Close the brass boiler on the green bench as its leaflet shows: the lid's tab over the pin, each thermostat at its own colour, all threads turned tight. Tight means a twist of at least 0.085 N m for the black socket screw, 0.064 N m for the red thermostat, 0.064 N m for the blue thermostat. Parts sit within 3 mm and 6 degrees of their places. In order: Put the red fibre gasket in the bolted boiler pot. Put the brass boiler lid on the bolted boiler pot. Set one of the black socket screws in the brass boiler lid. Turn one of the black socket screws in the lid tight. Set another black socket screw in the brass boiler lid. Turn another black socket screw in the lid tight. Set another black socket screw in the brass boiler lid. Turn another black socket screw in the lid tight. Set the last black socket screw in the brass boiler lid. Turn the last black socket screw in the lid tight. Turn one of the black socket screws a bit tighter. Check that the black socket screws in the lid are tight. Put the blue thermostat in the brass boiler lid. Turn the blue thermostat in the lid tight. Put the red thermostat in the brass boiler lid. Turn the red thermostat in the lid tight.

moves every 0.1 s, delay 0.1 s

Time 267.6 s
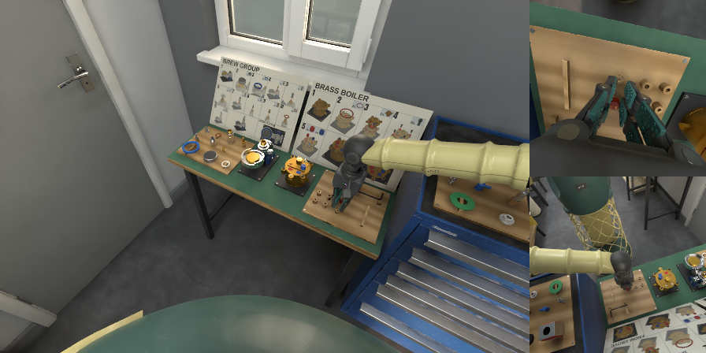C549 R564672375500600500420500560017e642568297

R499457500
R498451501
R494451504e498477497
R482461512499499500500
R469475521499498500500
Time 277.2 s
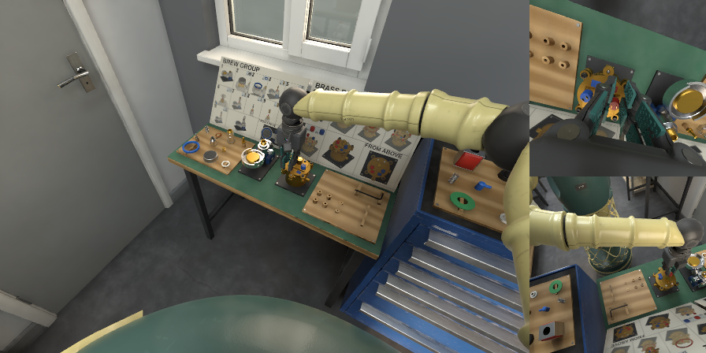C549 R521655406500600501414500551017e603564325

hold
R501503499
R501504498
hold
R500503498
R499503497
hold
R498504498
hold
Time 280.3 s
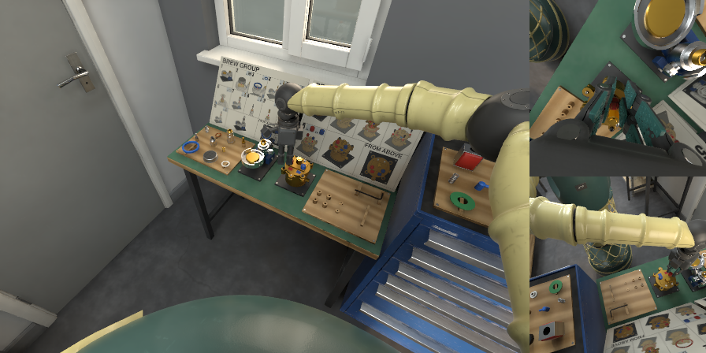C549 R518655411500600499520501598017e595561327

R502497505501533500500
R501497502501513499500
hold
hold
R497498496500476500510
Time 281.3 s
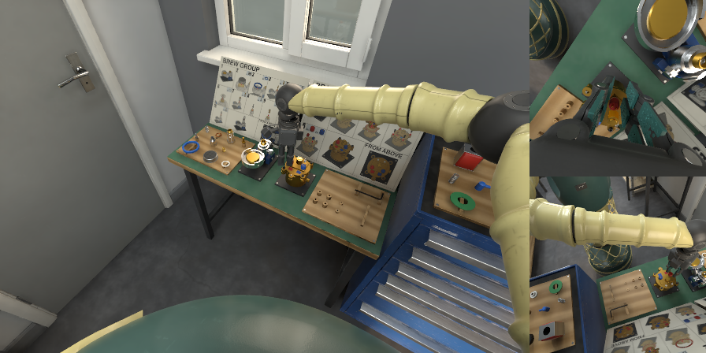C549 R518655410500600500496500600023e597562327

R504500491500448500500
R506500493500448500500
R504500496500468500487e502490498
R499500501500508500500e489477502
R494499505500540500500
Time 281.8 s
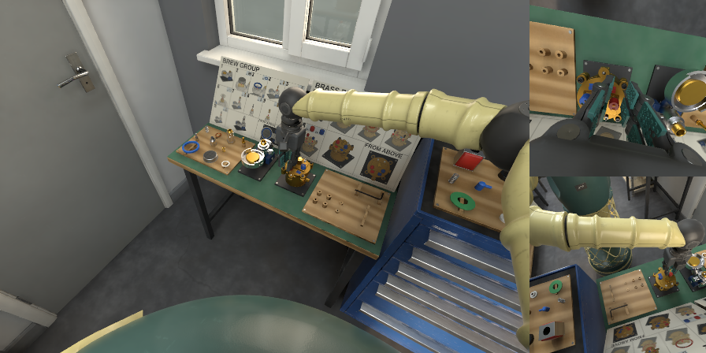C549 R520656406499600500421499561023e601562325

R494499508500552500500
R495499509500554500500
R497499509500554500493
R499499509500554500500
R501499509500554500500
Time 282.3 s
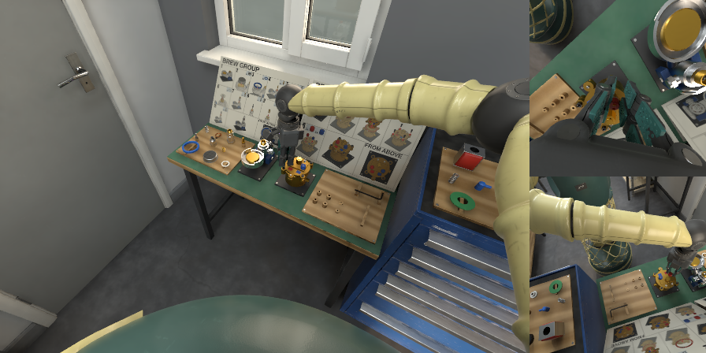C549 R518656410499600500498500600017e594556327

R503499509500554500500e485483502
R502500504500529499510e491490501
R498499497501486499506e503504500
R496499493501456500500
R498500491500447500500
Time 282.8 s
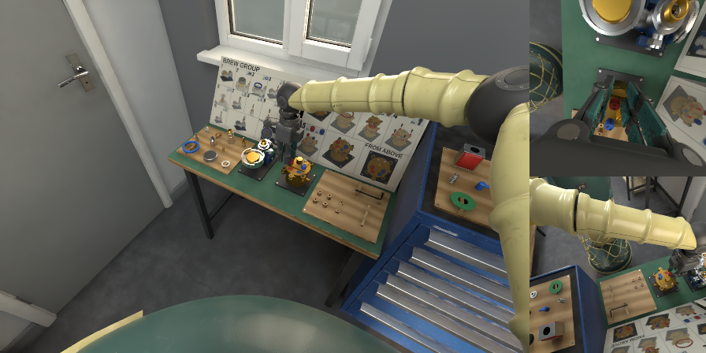C549 R519655413500600500551500586026e591553328

R499500490500445500500
R501500490500446500500
R503500491500446500500
R505500492500447500500e510504497
R506500493500449500487e510504497
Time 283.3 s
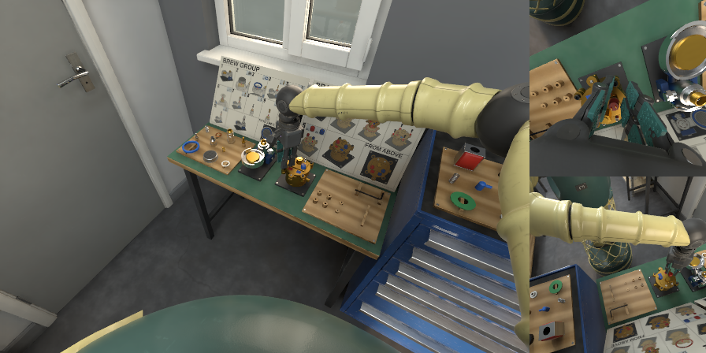C549 R519655408499600500453499588023e598558326

R502500496500476499500
R498501502500517500500
R494500506500544500500
R495501508500553500500
R496501509500554500493
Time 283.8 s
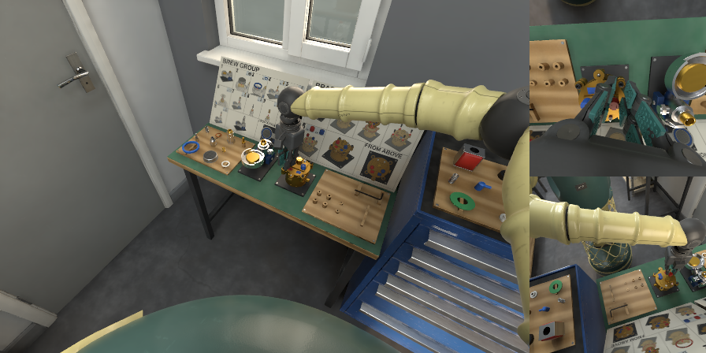C549 R519655407500600500444500583017e598558326

R498501510500554500500
R500501510500554500500
R502501509500554500500e487487502
R504501508501552500510e487482501
R502501503501521500506e497495500
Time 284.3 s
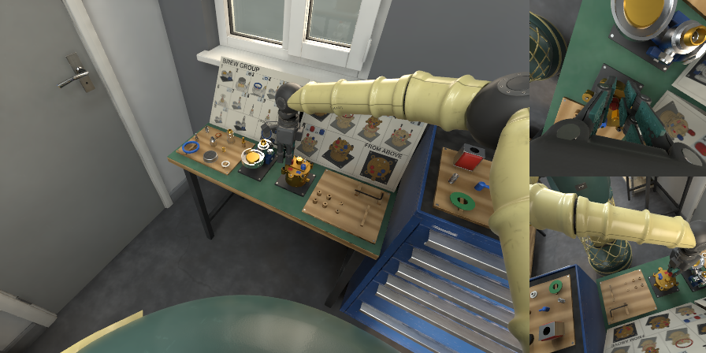C549 R518655412500600500541500591017e591554328

R498498497501478500500
R498500492500453500500
R498499491500447500500
R498500490500446500500
R501500490500446500500
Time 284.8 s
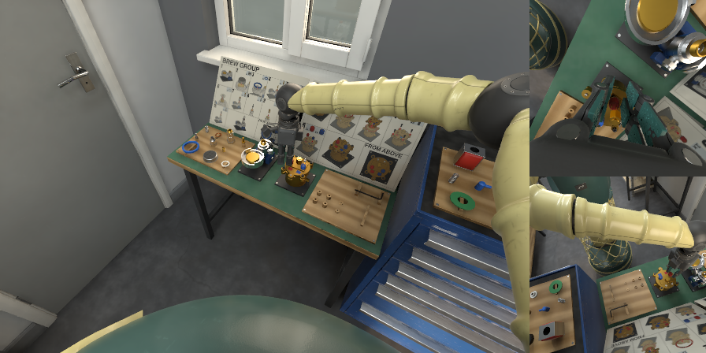C549 R518655411499600500509500600023e594555327

R504500490500446500500
R506500492500447500500
R505500494500452500487
R501500498500484499500
R497500503500524500500
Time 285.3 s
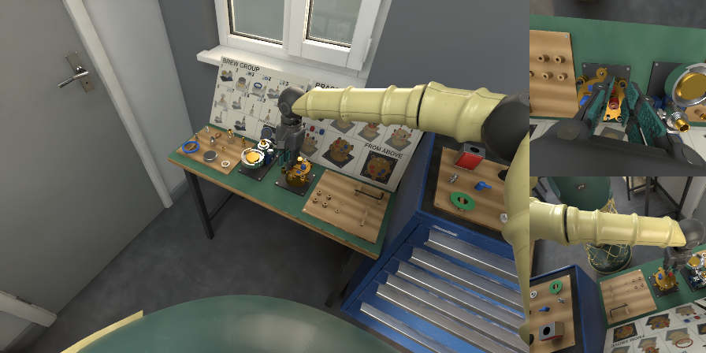C549 R520655406499600501422499562021e601560325

R494500507500547500500
R495500509500553500500
R497500509500554500493e486490504
R499500510500554500500
R501500509500553500500
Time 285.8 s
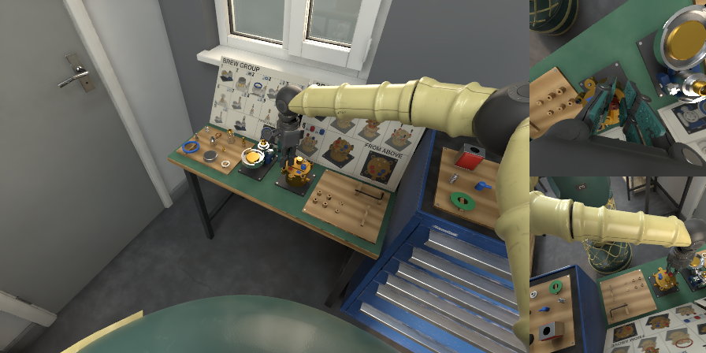C549 R518656409500600500486500599017e595557327

R503500509500553500500e488488502
R504500507500549499510e489485500
R501500502501514499506e497498501
R497499496501471500500
R497500491500450500500
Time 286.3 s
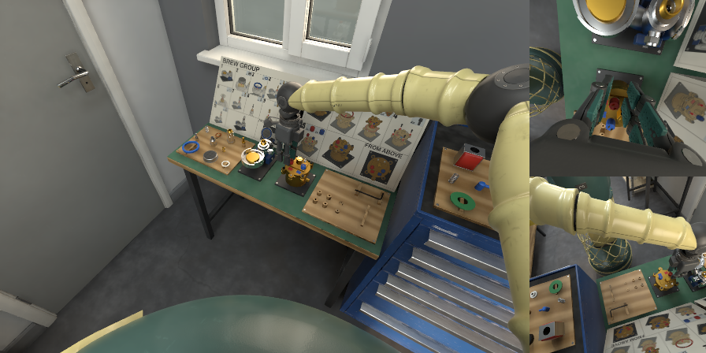C549 R519655413500600500558500581023e591553328

R498499490500446500500
R499500490500446500500
R502500491500446500500
R504500491500447500500
R506500492500448500500
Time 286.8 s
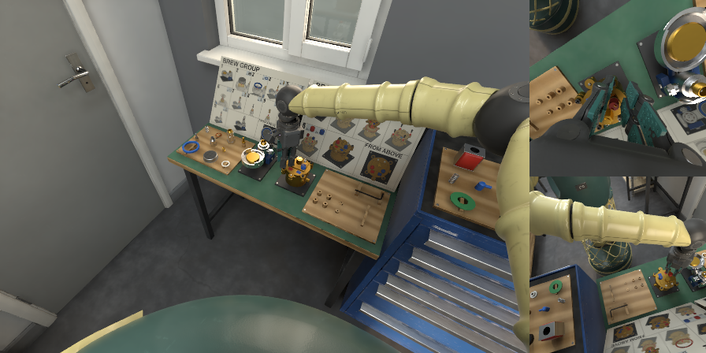C549 R518656408500600500464499593023e597558326

R505500494500455500487
R501500499500492500500e500498500
R496500504500530500500
R494500507499549499500
R495500509500554500500
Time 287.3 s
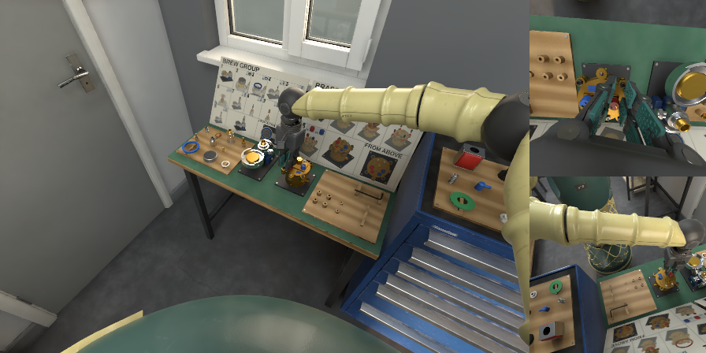C549 R519656407499600501434499575017e599559326

R497500509500554500493
R499500510500554500500
R501500509501554500500
R503500509501554500500e486483502
R504500507500549499500e485481501
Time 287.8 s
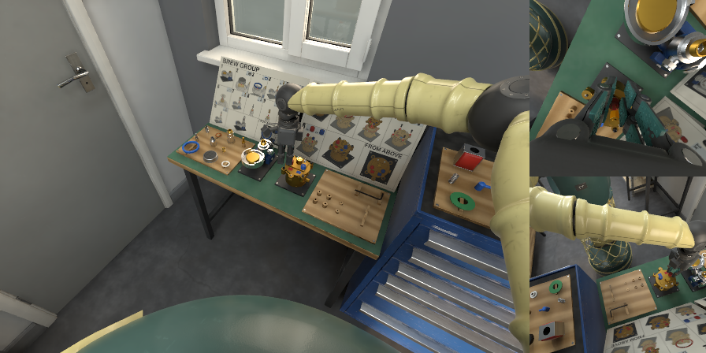C549 R518656412499600500529500596017e593555327

R503500504500529499500e491488500
hold
hold
R499500499500497500510e502503500
R497500496501478499506e508509499
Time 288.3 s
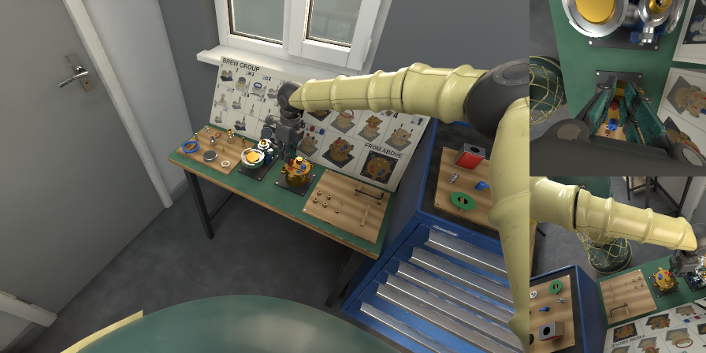C549 R519655414499600500569500573017e589550328

R496500493501457500500
R497500491500448500500
R498499491500446500500
R500500491500446500500
R502500491500447500500
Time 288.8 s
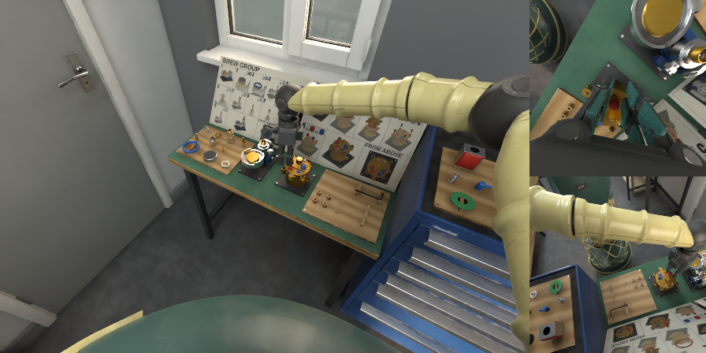C549 R518655410500600501502499600023e594556327

R504500491500447500500
R506500492500447499500
R505500494500458499487
R500500500499496500500
R495500505499533500500
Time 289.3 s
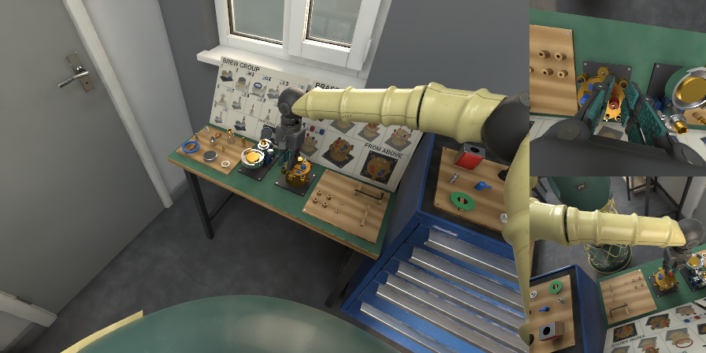C549 R520656406500600501421499561021e601560325

R494500507500550500500e487491504
R495500509501554500500e486489504
R497500510500555500493e486491504
R499500510500554500500
R501500510501554500500
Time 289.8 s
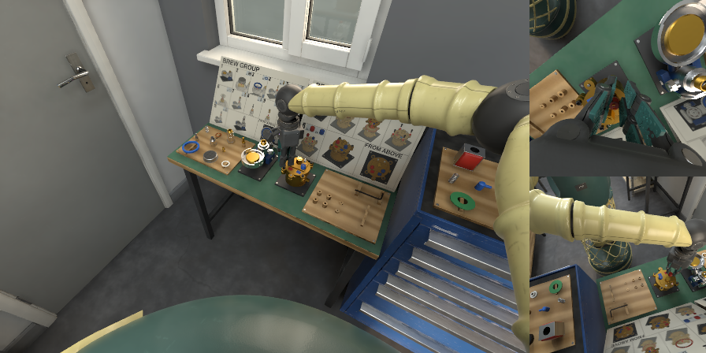C549 R518656410500600500492500600017e595556327

R503500509501553500500e486483502
R503500506501540499510e491489501
R499500500501500499506
R497500494501463500500
R498499491500448500500
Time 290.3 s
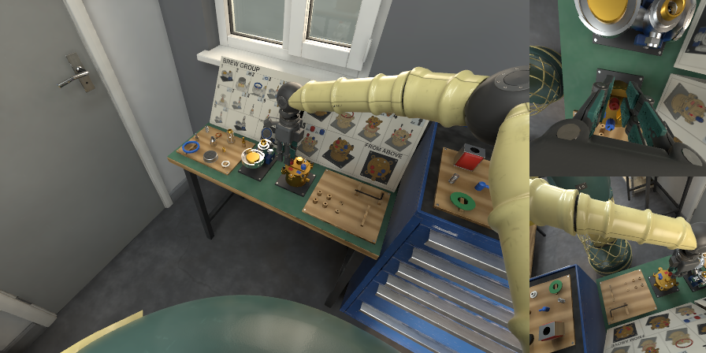C549 R519656413500600500555500583023e591553328

R499499490500446500500
R500500490500446500500
R502501491500446500500
R504500492500447500500
R506500493500448500500
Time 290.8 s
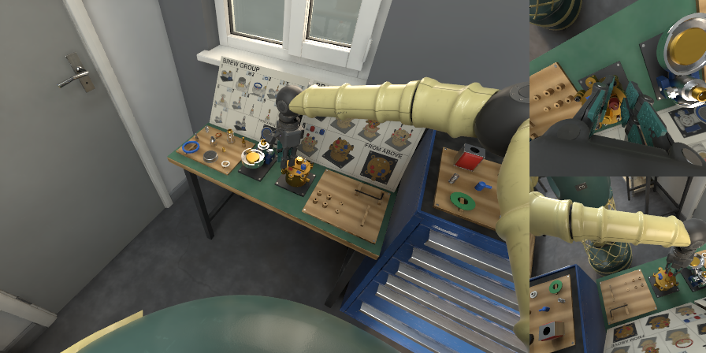C549 R518656408500600500459500591023e597558326

R504500495500464500487
R499500500500505500500
R495499505500538500500
R494499508500551500500e486489504
R495499509500554500500
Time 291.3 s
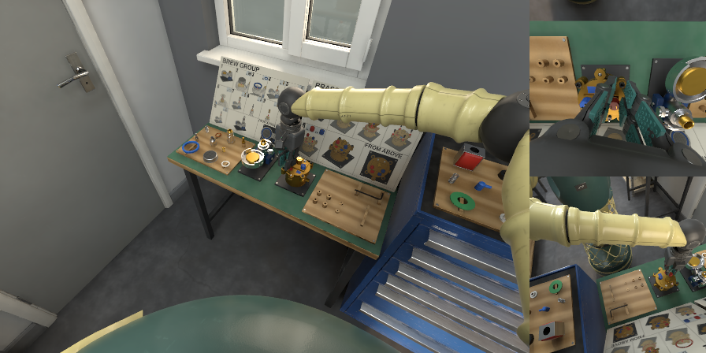C549 R519656407500600500439500579017e599559326

R497499510500554500493
R500500510500553499500
R502500510500554499500e486488503
R504499509501554500500e486482502
R503499505501533500510e495491500
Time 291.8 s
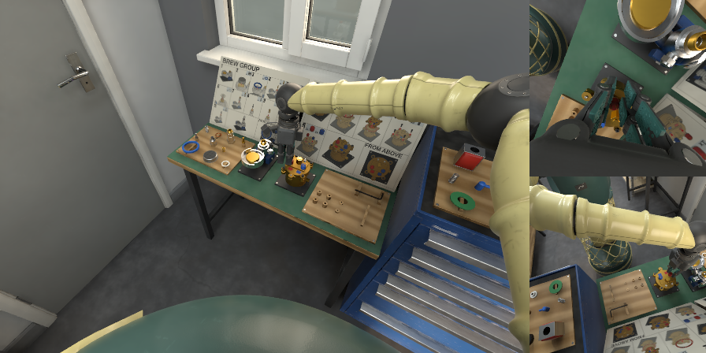C549 R518656412499600500536501593017e592554328

R499499498501490499506e503504500
R497500493501458499500
R497500491500447499500
R498500490500446500500
R501500490500446500500
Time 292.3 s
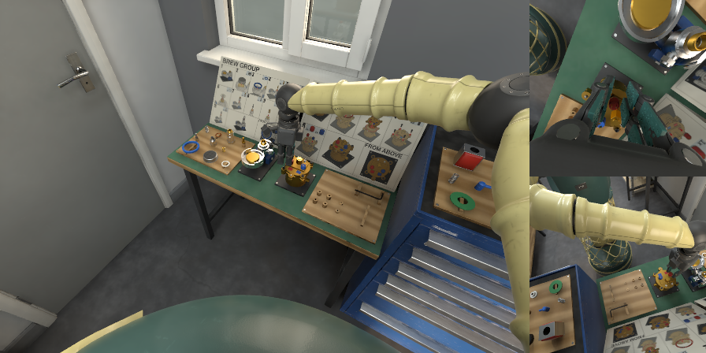C549 R518656411500600500515500599023e593555327

R504500491500446500500
R504500492500447500500
R505500493500449500500
R503500496500472500487
R499500502500513500500
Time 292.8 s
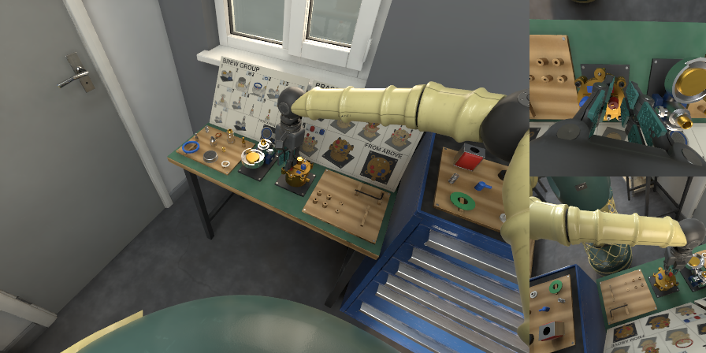C549 R520656406500600501425499566023e600560325

R494500506499542500500
R494500508499552500500
R495500509500554500500e484489505
R497500509500554500493e486490504
R499500510500554500500e488492503
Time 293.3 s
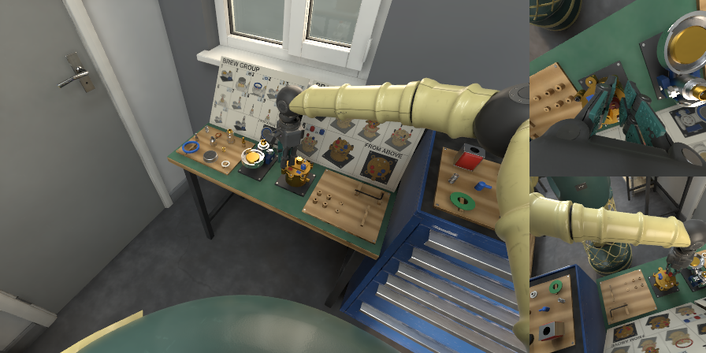C549 R518656409499600500479500598017e596557327

R501500509500554499500e486486502
R503500509501553499510e485483502
R501500504501525499506e496495500
R498499497501482500500
R498500492500455500500
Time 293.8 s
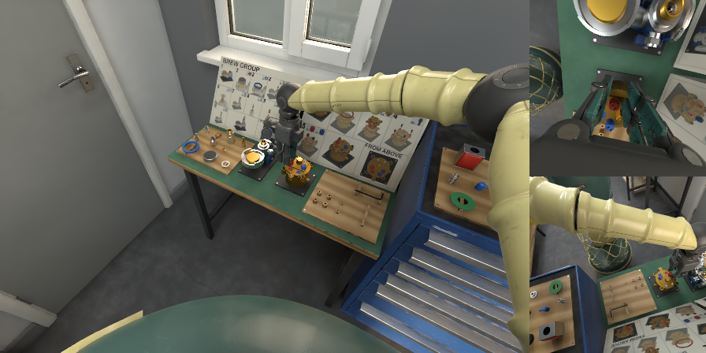C549 R519656413500600500560500580025e590552328

R499499491500447500500
R498500490500445500500
R501500490500446500500
R503500491500447500500
R506500492500447500500
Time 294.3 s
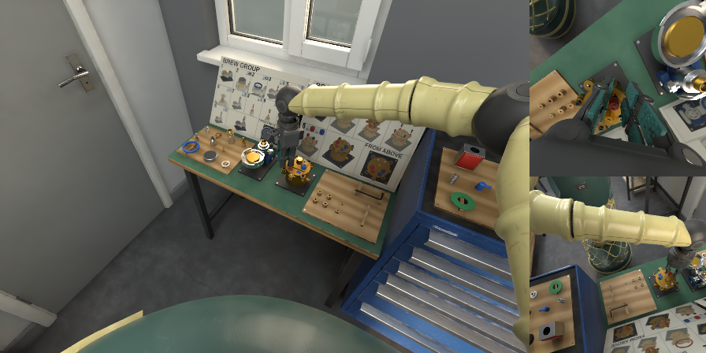C549 R518656408500600501470499595023e596557326

R506500493500450500487
R502500498500480500500
R497500503499521500500
R494500507499545499500
R495500509500553499500e485489504
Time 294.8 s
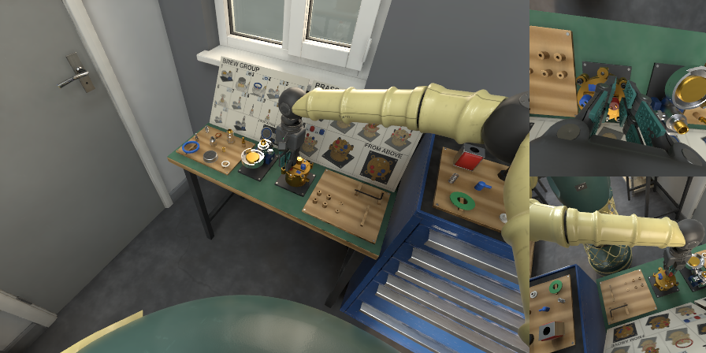C549 R519656407499600500431499572017e600560326

R496500509501554500493e486489504
R499500510501554500500e488491503
R501500510501554500500e490491502
R502500509501554500500e487485502
R504500508501552500500e486482502
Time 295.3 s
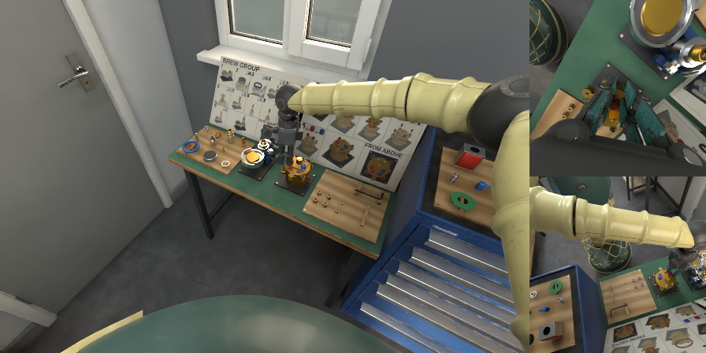C549 R518656411500600500524500597017e593555327

R503500505500535499500
R501500502500514499500
hold
hold
R497499496501477500510e509510499
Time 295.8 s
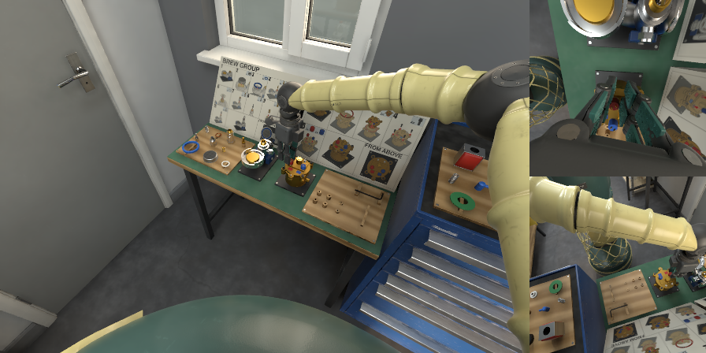C549 R519656414500600500569500572017e589551328

R496499493501454500506
R497500491500446500500
R498500491500446500500
R500501490500446500500
R503500490500446500500
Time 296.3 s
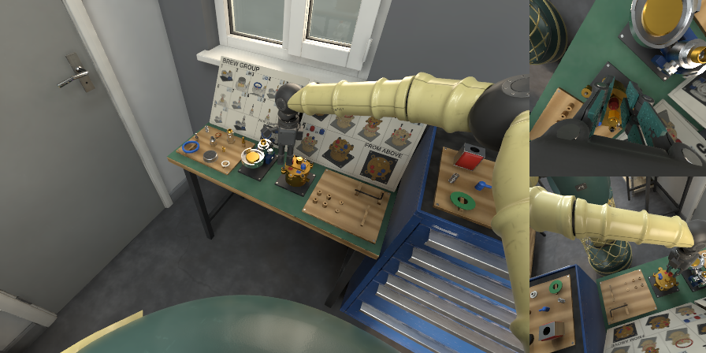C549 R518655410500600501502499600023e594556327

R504499491500447500500
R505500493500448500500
R504500494499458500487
R500500499499496500500
R496500505500534500500e490491503
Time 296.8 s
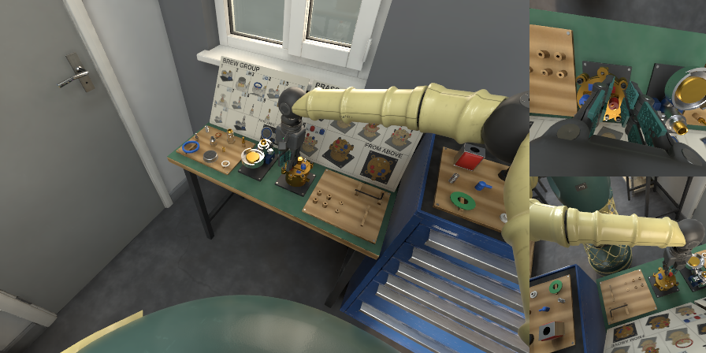C549 R520656406500600500420499560021e601560325

R494500508500550499500e486490504
R495500509500553499500e486492504
R497500510501554500493e488492503
R500500510501555500500e489492503
R502500510501554500500e487485502
